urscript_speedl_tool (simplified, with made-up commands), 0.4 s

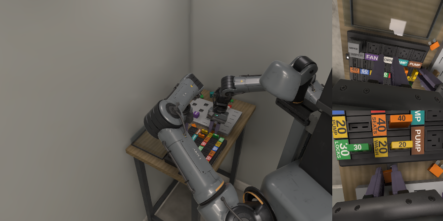R 181 924 921, -22 95 -22, -88 -10 47, 21. L 27 830 840, 0 100 0, 56 0 83, 19. Base. Camera 948, -4 64 77, 100 7 0

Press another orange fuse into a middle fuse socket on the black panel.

right: speedl(in_tool([-0.001, 0.001, -0.001, 0.00, 0.00, 0.00]), a=5)
right: rq_move(214)
left: speedl(in_tool([0.000, 0.000, 0.000, 0.00, 0.00, 0.00]), a=5)
left: rq_move(204)
set_base([0.000, 0.000, 0.000])
